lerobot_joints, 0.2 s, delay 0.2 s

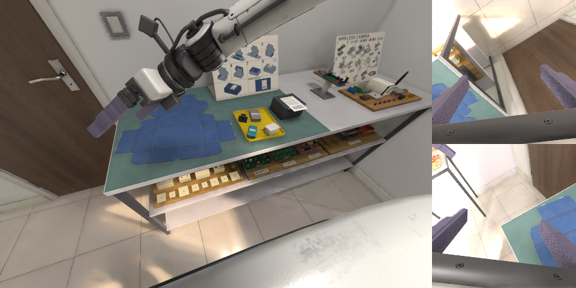R joints 135 15 -136 102 26 20 -55, 474 113 1097, 16 81 -57, 80 -44 -41, 128. L joints 4 113 11 96 109 -80 -12, 449 498 1135, 37 3 -93, 34 92 17, 128. Torso joints 358. Base. Head -17 49. Camera 145 -23 1324, 63 -20 -75, -30 -95 0
{"right_j1.pos": 135.0, "right_j2.pos": 14.9, "right_j3.pos": -135.7, "right_j4.pos": 101.9, "right_j5.pos": 26.1, "right_j6.pos": 19.7, "right_j7.pos": -55.5, "right_grip.pos": 100, "left_j1.pos": 3.9, "left_j2.pos": 113.3, "left_j3.pos": 10.7, "left_j4.pos": 96.4, "left_j5.pos": 109.4, "left_j6.pos": -79.7, "left_j7.pos": -11.7, "left_grip.pos": 100, "t1.pos": 357.7, "forward.pos": 0.0, "left.pos": 0.0, "turn_left.pos": 0.0, "pan.pos": -17.3, "tilt.pos": 48.7}

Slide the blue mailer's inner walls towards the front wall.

{"right_j1.pos": 134.9, "right_j2.pos": 14.9, "right_j3.pos": -135.7, "right_j4.pos": 101.9, "right_j5.pos": 26.0, "right_j6.pos": 19.7, "right_j7.pos": -55.5, "right_grip.pos": 100, "left_j1.pos": 5.2, "left_j2.pos": 105.4, "left_j3.pos": 4.5, "left_j4.pos": 94.6, "left_j5.pos": 93.6, "left_j6.pos": -56.4, "left_j7.pos": -40.0, "left_grip.pos": 100, "t1.pos": 358.1, "forward.pos": 0.0, "left.pos": 0.0, "turn_left.pos": 0.0, "pan.pos": -17.2, "tilt.pos": 48.7}
